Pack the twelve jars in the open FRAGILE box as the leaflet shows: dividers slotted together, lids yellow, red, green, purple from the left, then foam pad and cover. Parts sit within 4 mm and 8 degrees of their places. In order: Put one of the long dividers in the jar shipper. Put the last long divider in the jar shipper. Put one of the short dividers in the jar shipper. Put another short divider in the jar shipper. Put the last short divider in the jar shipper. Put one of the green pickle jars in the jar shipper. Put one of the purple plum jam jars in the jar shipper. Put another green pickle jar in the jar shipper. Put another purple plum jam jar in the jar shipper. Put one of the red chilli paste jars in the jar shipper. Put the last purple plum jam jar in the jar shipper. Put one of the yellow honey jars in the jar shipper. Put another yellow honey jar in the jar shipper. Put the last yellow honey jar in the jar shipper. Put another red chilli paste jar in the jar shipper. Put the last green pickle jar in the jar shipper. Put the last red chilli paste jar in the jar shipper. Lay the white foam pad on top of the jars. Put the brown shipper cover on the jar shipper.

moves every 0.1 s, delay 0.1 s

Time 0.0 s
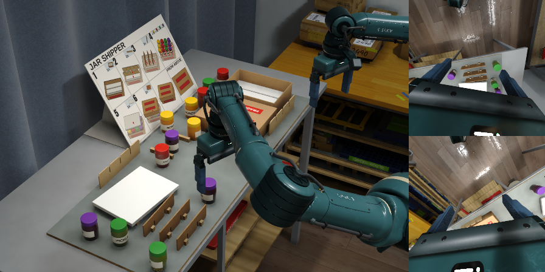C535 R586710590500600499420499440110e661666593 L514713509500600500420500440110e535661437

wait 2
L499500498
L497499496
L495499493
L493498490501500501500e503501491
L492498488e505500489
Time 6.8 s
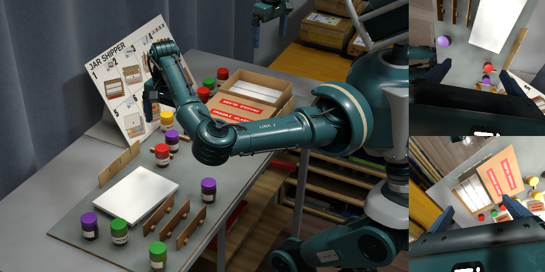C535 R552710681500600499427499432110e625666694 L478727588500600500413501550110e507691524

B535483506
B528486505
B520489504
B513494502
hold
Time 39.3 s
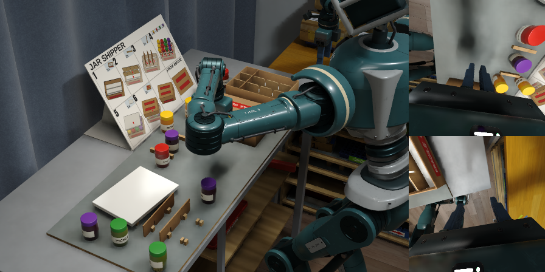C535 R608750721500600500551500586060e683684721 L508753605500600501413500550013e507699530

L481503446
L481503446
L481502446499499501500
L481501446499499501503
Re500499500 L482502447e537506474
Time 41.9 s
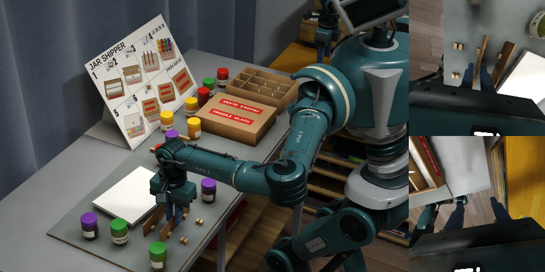C535 R608750721500600500551500586060e683683721 L485769537500600500413500549016e547703497

L500500500500500500484
hold
hold
hold
hold
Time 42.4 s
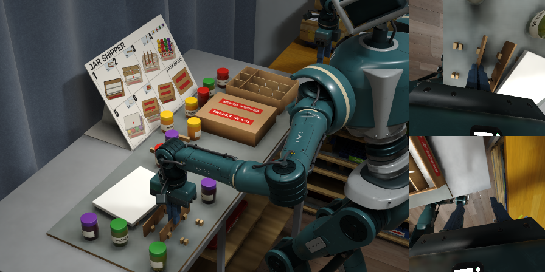C535 R608750721500600500551500586060e683683721 L485769537500600500413500549002e547703497

hold
L500498500
L500490500e501504500
L500480500
L502471503
L504466507
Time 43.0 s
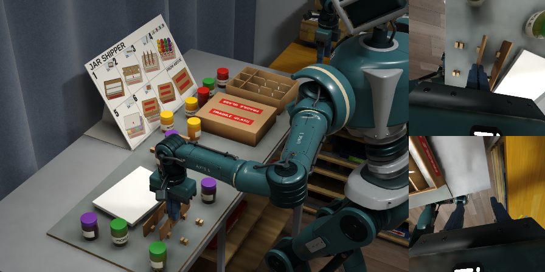C535 R608750721500600500551500586060e683683721 L484763537500600500413500549002e548704497

L507467517
L512472529e491502503
L516483539
L519493546
L521498549
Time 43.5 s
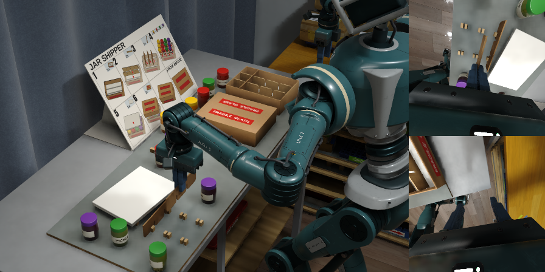C535 R608750721500600500551500586060e683683721 L490749552500600499413500549002e542703499

L522500551
L521500551e469499517
L521500551
L521500551501501500500
L522500551
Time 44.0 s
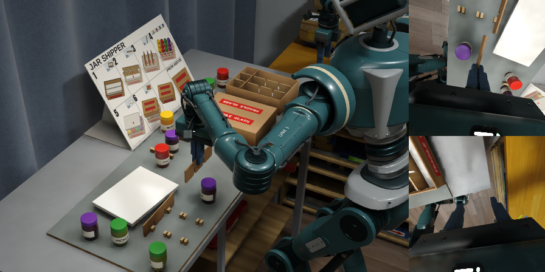C535 R608750721500600500551500586060e683683721 L502749579500600499413500549002e524701510

L522500550
L522500550
L522500550501500499500
L522500551
L521500551e472494555
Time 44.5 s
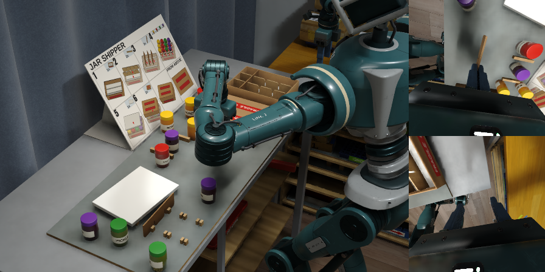C535 R608750721500600500551500586060e683683721 L514749606500600500413500550002e504698535

L521500551e477493558
L522500550e483493559
L522499550e489493561
L522499550501501500500
L521499550
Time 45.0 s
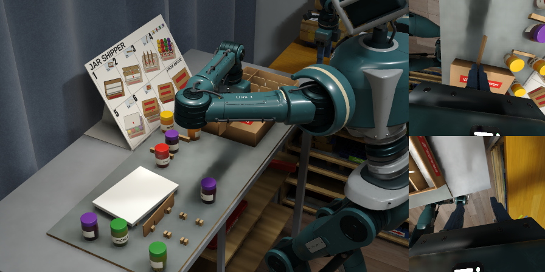C535 R608750721500600500551500586060e683683721 L525749633500600499413500550002e495694568

L521500550
L522500550
L522500550
L522500550
L521500551e520498550
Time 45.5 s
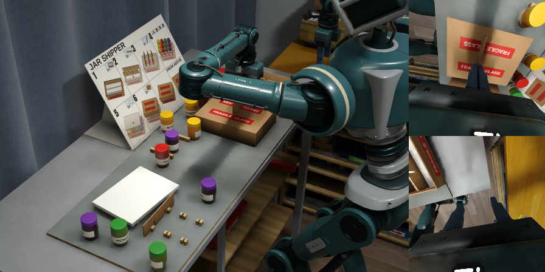C535 R608750721500600500551500586060e683683721 L537749661500600500414500550002e501694598

L521500550e524497548
L521500550e527498545
L520500549500501500500
L519502546
L517505542
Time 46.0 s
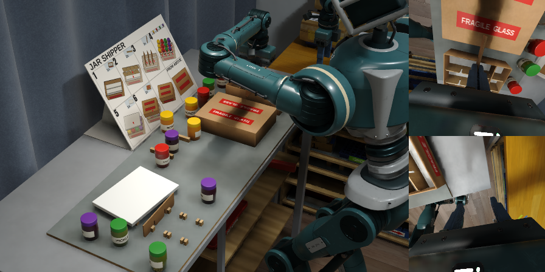C535 R608750721500600500551500586060e683683721 L548749688500600499414500551002e516694623

L512506532
L507507520
L502505509
L500502503
hold
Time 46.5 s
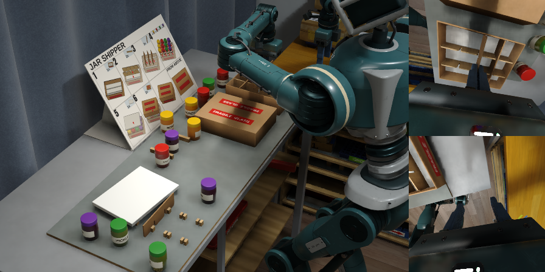C535 R608750721500600500551500586060e683683721 L553752700500600500414500551002e524696631

hold
L499504500
L499509500
L500514500
L500517500
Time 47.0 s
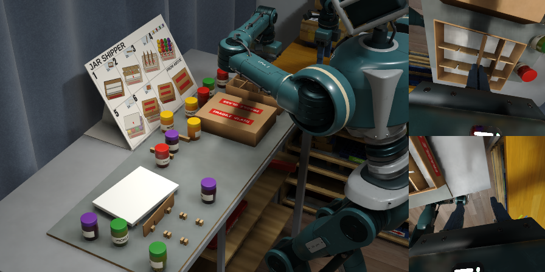C535 R608750721500600500551500586060e683683721 L553756700500600500414500551002e524698631

L500520500e500506501
L500521500
L500517500
L500512500500500500511
L500506500
